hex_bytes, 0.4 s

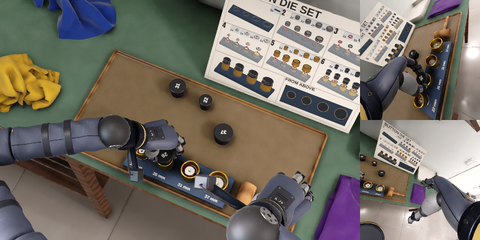R 155 925 244, 0 100 0, 65 0 76, 96, tips 15 -12 123, 21 106 124, 4 106 125, -13 107 122, -28 104 102. L -42 1239 457, 0 100 0, -94 0 -33, 33, tips 15 -22 124, 24 -69 125, 6 -69 125, -10 -43 56, -22 -42 51. Camera 1321, 0 91 41, 100 0 0

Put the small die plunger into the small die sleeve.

8008008008008008000008008008008008008008008008008008008008008008008028017D0800800800A337F38D482980B78D81880279681E800800800800800800
